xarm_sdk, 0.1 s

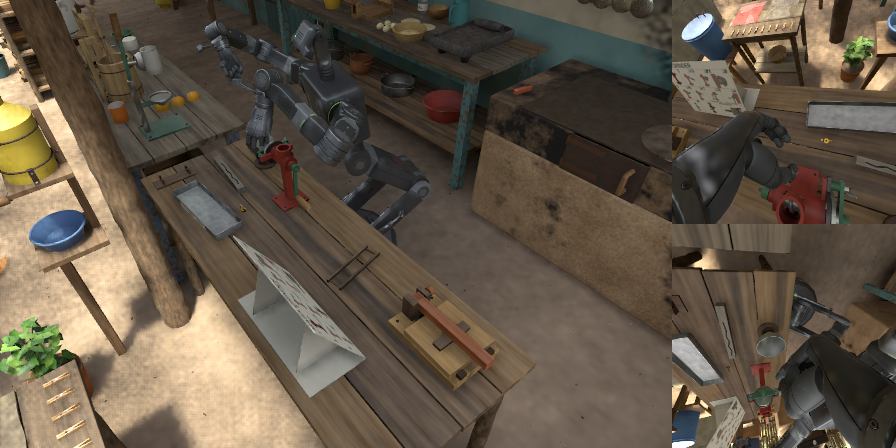R 398 -254 331, 20 92 -34, -47 -21 -86, 0, tips 21 44 80, 17 48 124, 6 44 75, -10 40 66, -22 39 60. L 407 249 326, 1 -37 -93, -59 -75 30, 34, tips 15 -22 124, 23 -71 126, 6 -72 125, -10 -40 66, -22 -39 60. Base. Camera 601 1638 1171, -23 -70 -67, -93 36 -5
right.set_servo_cartesian([397.6, -254.4, 330.8, -111.4, 22.9, -21.0])
right.set_gripper_position(0)
right.move_thumb(21.0, 44.1, 80.2)
right.move_index(17.2, 47.6, 124.4)
right.move_middle(6.0, 43.5, 74.7)
right.move_ring(-9.7, 40.4, 65.8)
right.move_little(-21.9, 38.5, 60.1)
left.set_servo_cartesian([407.1, 248.5, 325.9, 162.1, -12.9, -33.8])
left.set_gripper_position(302)
left.move_thumb(15.0, -22.3, 124.3)
left.move_index(23.5, -71.3, 125.5)
left.move_middle(6.1, -71.5, 125.5)
left.move_ring(-9.9, -40.1, 66.2)
left.move_little(-21.6, -39.1, 59.9)
base.move(0.0, 0.0, 0.0)

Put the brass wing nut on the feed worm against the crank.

right.set_servo_cartesian([397.6, -254.5, 330.5, -111.4, 22.9, -21.0])
right.move_thumb(21.0, 44.3, 80.3)
right.move_index(16.9, 46.9, 124.1)
right.move_middle(6.0, 43.5, 74.6)
right.move_ring(-9.7, 40.4, 65.7)
right.move_little(-22.4, 38.6, 60.8)
left.set_servo_cartesian([409.2, 246.7, 318.8, 161.9, -6.8, -19.2])
left.set_gripper_position(301)
left.move_thumb(15.2, -22.4, 124.8)
left.move_index(23.4, -71.7, 126.0)
left.move_middle(6.0, -71.7, 125.5)
left.move_ring(-10.2, -40.3, 66.2)
left.move_little(-21.4, -39.1, 60.0)
base.move(-0.1, 0.0, 0.0)
